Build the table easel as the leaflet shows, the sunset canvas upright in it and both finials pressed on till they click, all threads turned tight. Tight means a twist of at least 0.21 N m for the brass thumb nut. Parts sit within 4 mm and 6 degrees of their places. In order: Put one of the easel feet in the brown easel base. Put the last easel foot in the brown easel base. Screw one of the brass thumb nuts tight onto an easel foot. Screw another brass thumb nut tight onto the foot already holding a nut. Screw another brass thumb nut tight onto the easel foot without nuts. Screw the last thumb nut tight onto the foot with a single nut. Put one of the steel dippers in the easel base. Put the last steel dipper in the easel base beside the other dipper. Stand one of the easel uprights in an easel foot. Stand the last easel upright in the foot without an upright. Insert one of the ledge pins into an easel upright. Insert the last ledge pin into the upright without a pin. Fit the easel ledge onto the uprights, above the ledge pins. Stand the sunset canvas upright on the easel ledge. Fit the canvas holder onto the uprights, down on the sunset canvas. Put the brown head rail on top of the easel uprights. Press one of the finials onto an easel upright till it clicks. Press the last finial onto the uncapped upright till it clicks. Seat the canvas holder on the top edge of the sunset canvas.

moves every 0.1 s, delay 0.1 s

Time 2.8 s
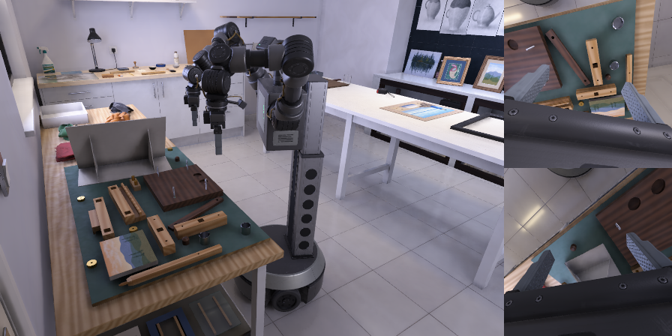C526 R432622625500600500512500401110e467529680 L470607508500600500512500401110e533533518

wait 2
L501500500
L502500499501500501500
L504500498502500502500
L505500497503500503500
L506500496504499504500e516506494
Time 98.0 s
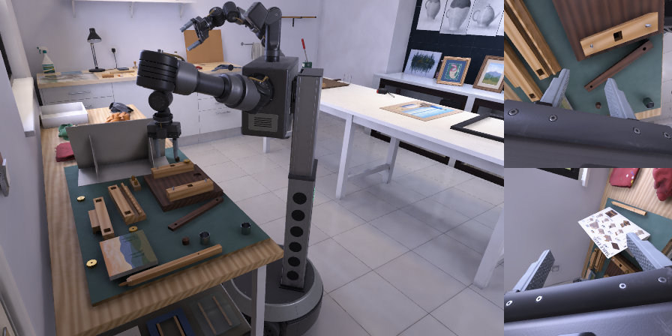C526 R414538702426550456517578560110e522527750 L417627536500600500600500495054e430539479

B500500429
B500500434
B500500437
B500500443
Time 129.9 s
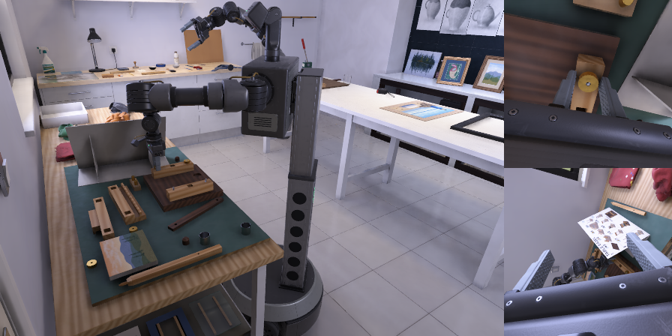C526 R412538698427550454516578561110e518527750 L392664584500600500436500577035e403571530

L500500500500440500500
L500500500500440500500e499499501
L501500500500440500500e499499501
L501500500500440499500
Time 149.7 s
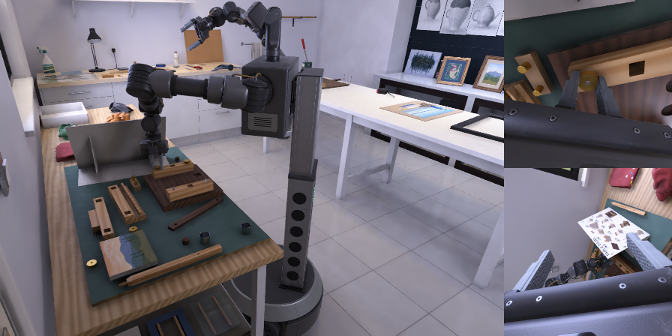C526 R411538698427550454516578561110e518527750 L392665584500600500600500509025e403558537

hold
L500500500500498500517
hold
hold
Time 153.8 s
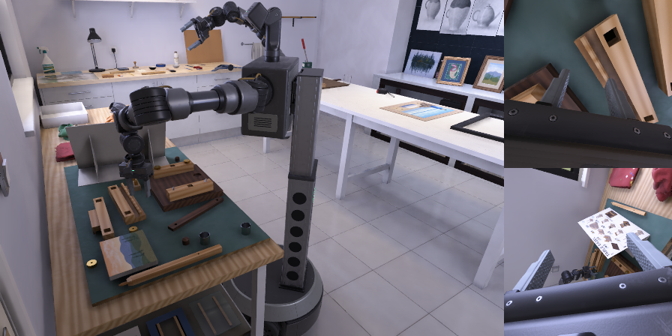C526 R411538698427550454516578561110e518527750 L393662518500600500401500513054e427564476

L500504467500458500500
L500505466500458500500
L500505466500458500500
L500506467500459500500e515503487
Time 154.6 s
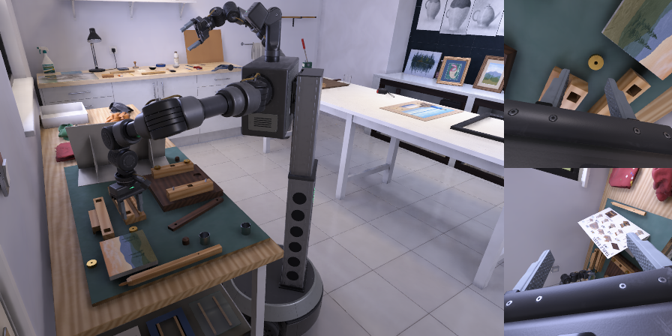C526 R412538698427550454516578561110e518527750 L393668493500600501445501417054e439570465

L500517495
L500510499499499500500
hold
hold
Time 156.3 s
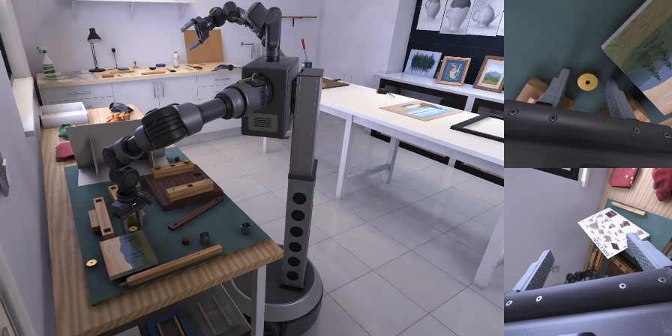C526 R412538698427550454516578561110e518527750 L393681490500600500452500412054e437575466

L500500500500500500460
L500500500500500500460
L500500500500500500460
L500500500500500500460
L500500500500500500464
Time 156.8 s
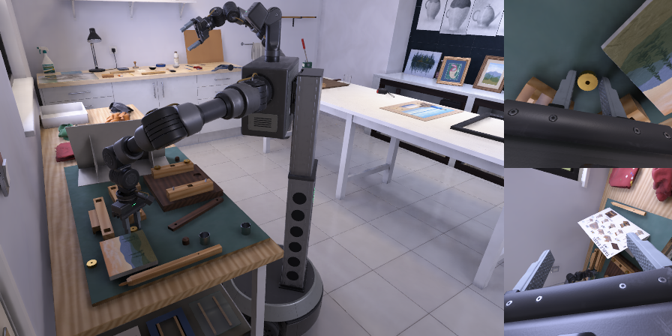C526 R411538698427550454516578561110e518527750 L393681490500600500452500412025e437575466

hold
L500497500
L501492500
L500484500
L500476500
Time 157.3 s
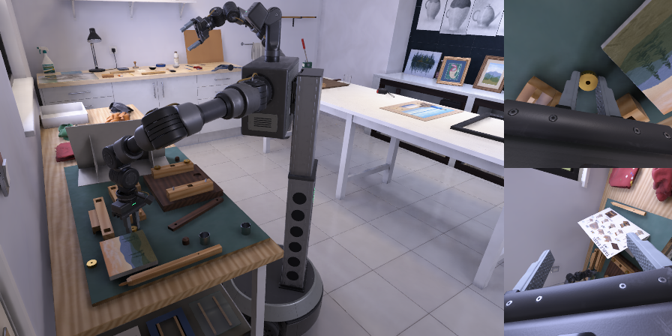C526 R411538698427550454516578561110e518527750 L393679490499600500452500412025e438574466

L501474500
L501478500
L500486500e501492498
L500494500
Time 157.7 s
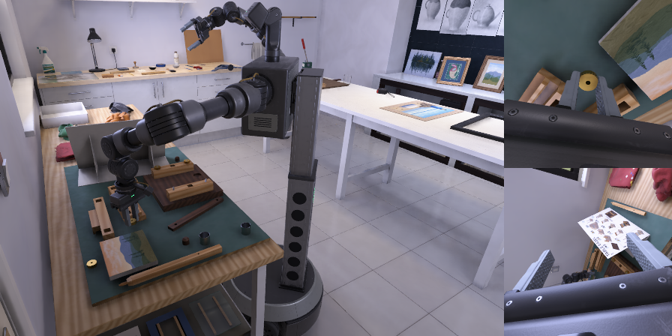C526 R412538698427550454516578561110e518527750 L393670490499600500452500412025e440571464

hold
hold
hold
L503492505
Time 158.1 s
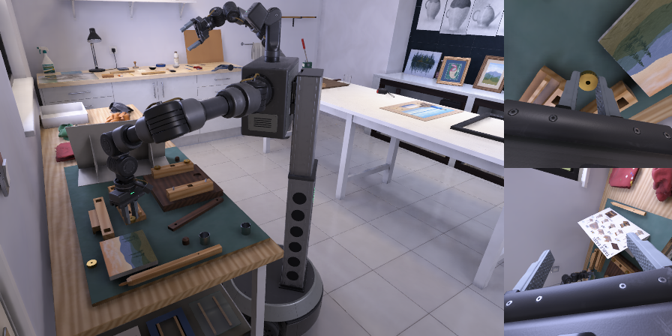C526 R411538698427550454516578561110e518528750 L393670490500600500452500412025e440570464

L507483512
L513471524500501500500
L520465533
L527466544
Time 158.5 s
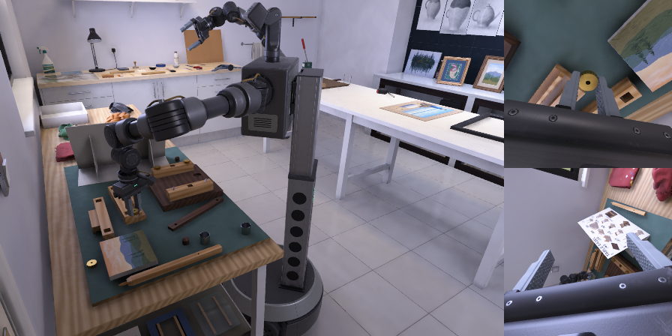C526 R411538698427550454516578561110e518527750 L398661498499600500452500412025e441567463

L531474551e490487508
L534485557
L536494560
L537499560
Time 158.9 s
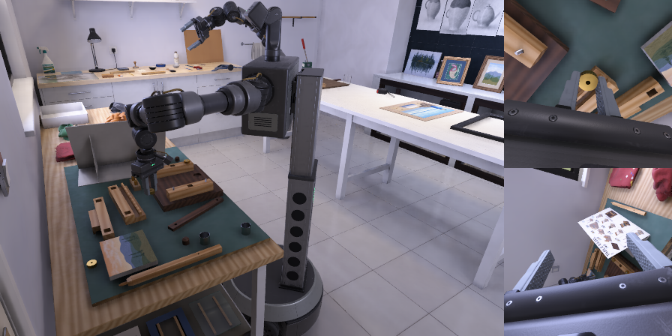C526 R412538698427550454516578561110e518527750 L409654518499600500452499412025e435564468

L535500556500501498500e465497535
L528500545e469492534
L520500531e477489528
L510500516e488491515
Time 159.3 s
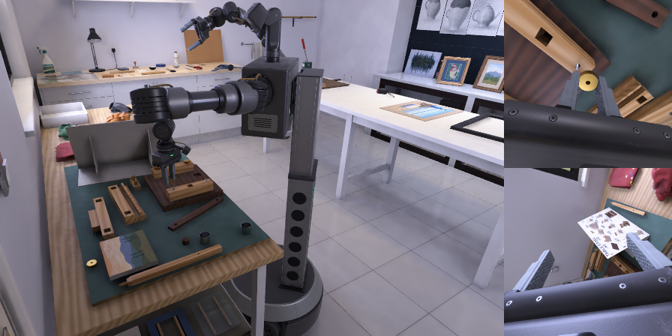C526 R411538699427550454516578561110e518528750 L419654534500600499451499413025e426563478

L505500506e495494506
L501500501
hold
hold
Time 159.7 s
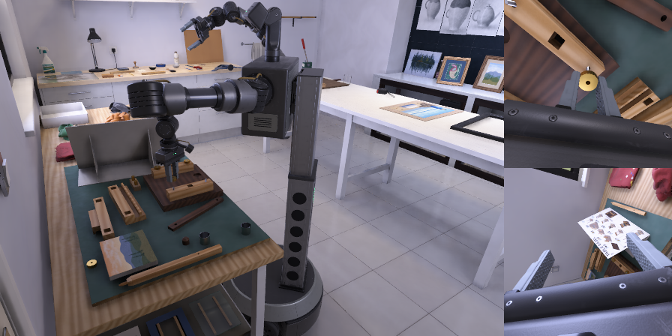C526 R411538698427550454516578561110e518527750 L421654537500600500451500413025e422560482

hold
L500501500
L500503500
L500505500
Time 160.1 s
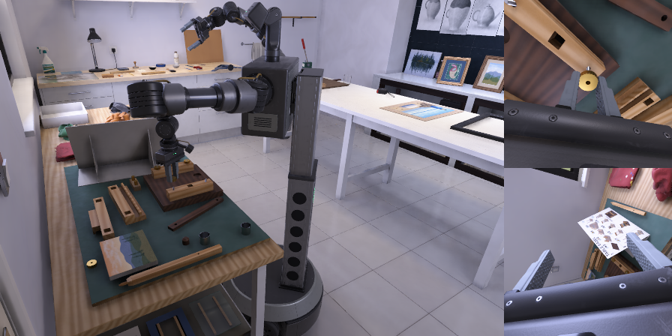C526 R411538699427550454516578561110e518527750 L421654537501600500451500413025e422560482

L500506500
L500506500
L500506500
L500506500
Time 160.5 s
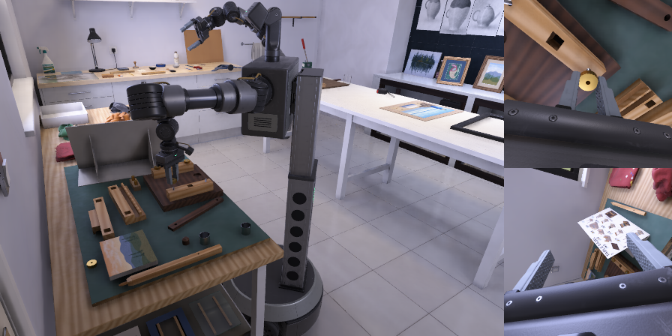C526 R411538698427550454516578561110e518527750 L421656537500600500451500413025e422562483

L500506500501499501500
L500505500
L500505500
L500506500
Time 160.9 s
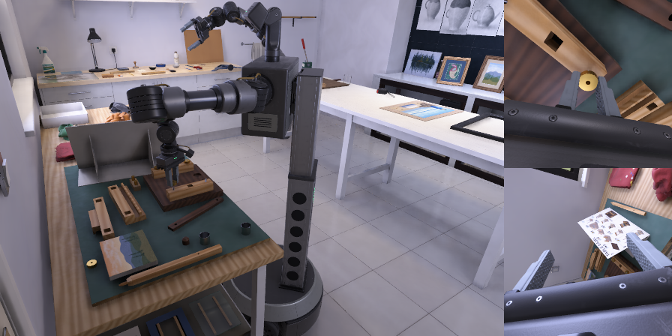C526 R411538698427550454516578561110e518527750 L421658537500600501452500412025e422563482

L500506500
L499506500
L499505500
L500506500
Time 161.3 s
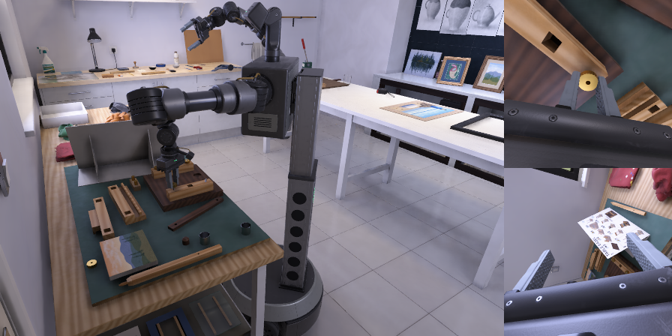C526 R411538698427550454516578561110e518527750 L421661537500600501452500412025e422565482

L501506500
L501506500
L500505501
L500504501
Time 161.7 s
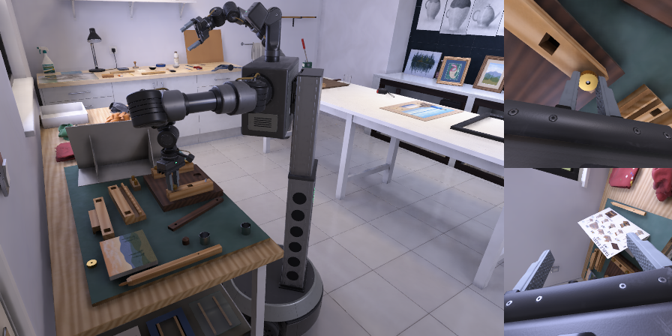C526 R411538698427550454516578561110e518527750 L421663537500600501452500412025e421567483

L500500500
hold
hold
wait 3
L500500500500523500500
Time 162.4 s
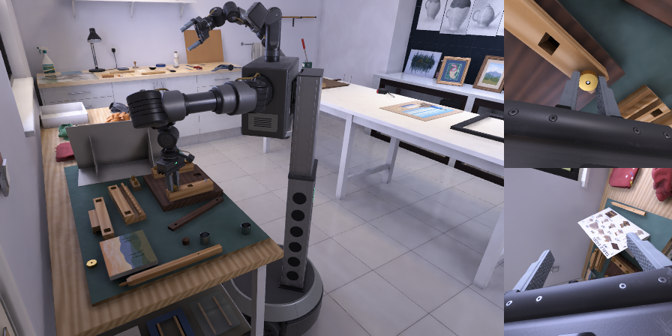C526 R412538698427550454516578561110e518527750 L421663537500600501452500412025e421567483

L500500500500546500500
L500500500500561500500
L500500500499563501500e498498503
L500500500499563501500
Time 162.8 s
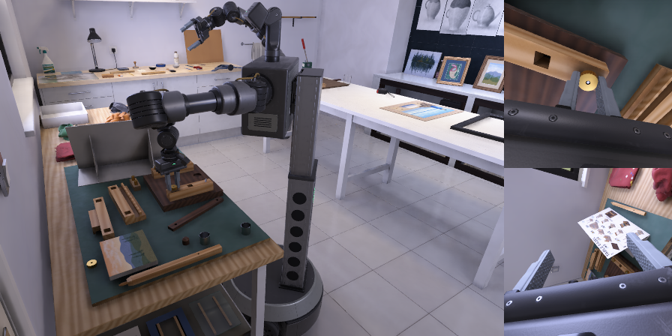C526 R411538698427550454516578561110e518527750 L421663537500600501417500444025e422568483

L500500500500563501500
L500500500500563501500
L500500500500563501500e499499502
L500500500500563501500
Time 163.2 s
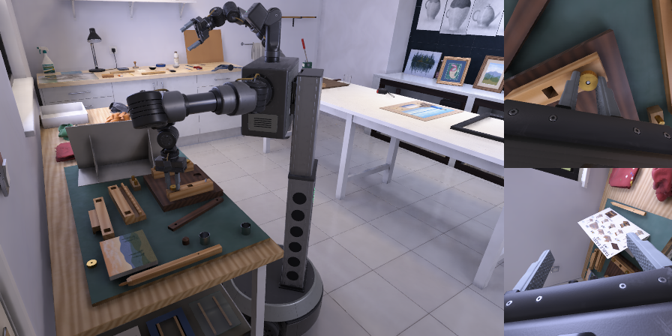C526 R411538698427550454516578561110e518528750 L421663537500600500405500532025e421568483

L500500500500562502500
L499500500500563502500e500500500
L499500500500563502500
L499500500500563501500
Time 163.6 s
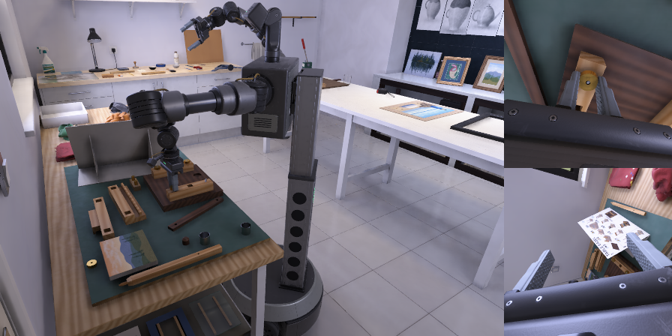C526 R411538698427550454516578561110e518528750 L421663537500600500450500586025e421567483

L499500500500563501500e500499500
L499500500500564501500
L499500500500564501500
L499500500500563501500e500498500
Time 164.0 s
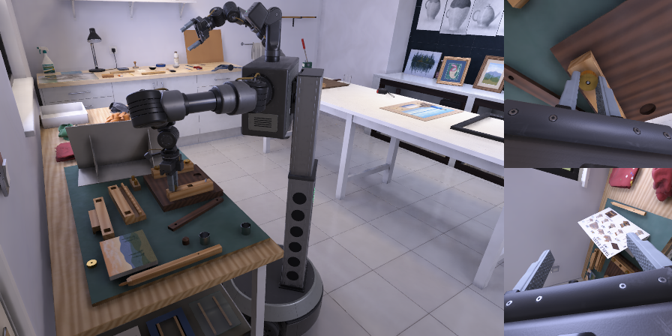C526 R412538698427550454516578561110e518527750 L421663537500600500539500592025e421567483

L499500500500562501500
L500500501500563501500
L500500501500563501500
L500500501500563501500
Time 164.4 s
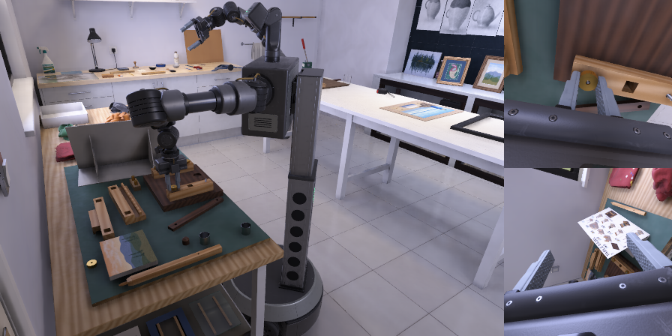C526 R412538698427550454516578561110e518528750 L421663537500600500590500544025e421567483

L500500501500563501500e500500500
L500500501500563501500
L500500501500563501500e500497499
L500500501500564501500
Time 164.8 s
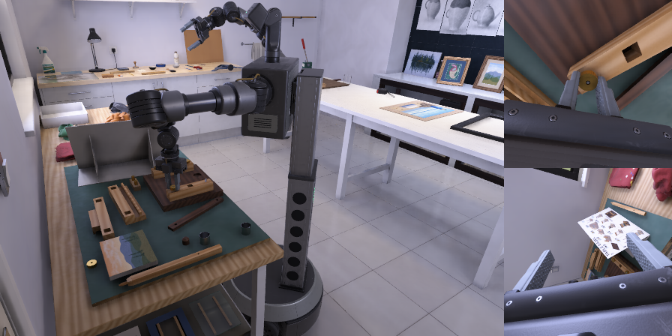C526 R411538698427550454516578561110e518528750 L421664537500600500589500455025e421567483

L500500501500560501500
L500500501500540501500
L500500501501519501500
hold
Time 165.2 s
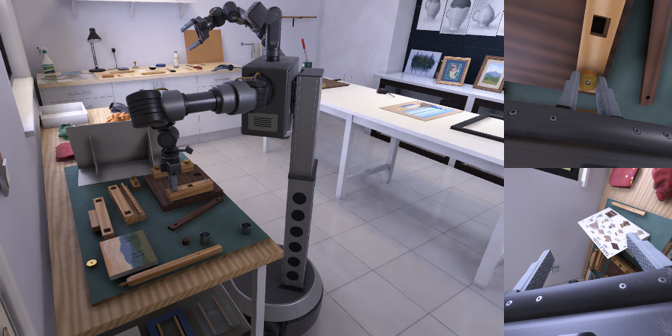C526 R411538698427550454516578561110e518527750 L421664537500600500543500410025e421567483

hold
hold
L500500500500500500510
hold
hold
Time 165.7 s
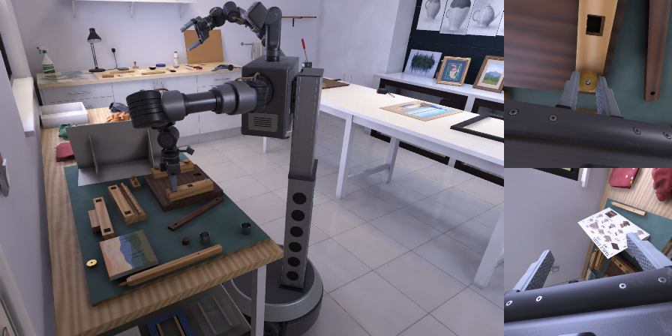C526 R411538698427550454516578561110e518527750 L421664537500600500541500409025e421567483

hold
L500500500501488500500
Re500501500 L500500500501467500500e500498500
L500500500500449500500
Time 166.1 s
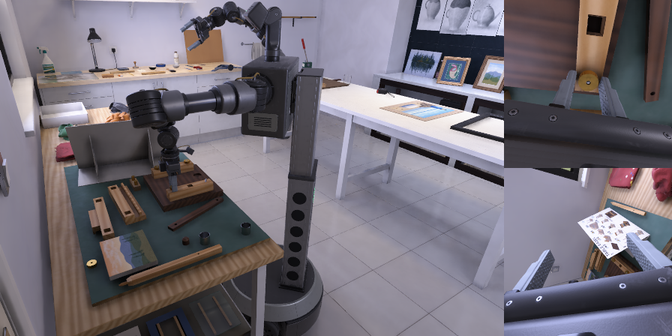C526 R412538698427550454516578561110e518527750 L421664537500600500549500413035e421567483

L500500500500441500500
L500500500500440499500
L500500500501440499500e501500499
L500500500500440500500
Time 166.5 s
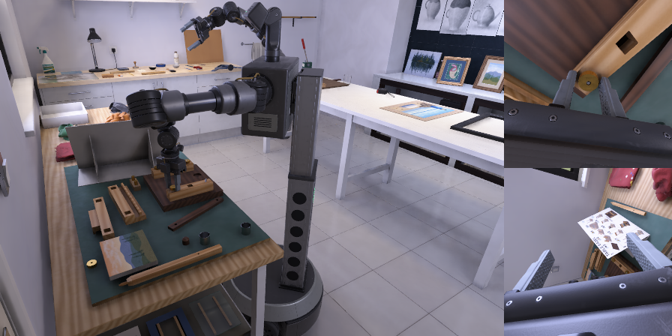C526 R411538699427550454516578561110e518527750 L421664537500600500595500470035e421567483

L500500500500440500500
Re500500499 L501500500500440500500e500500500
L500500500500440500500
L500500500500440500500
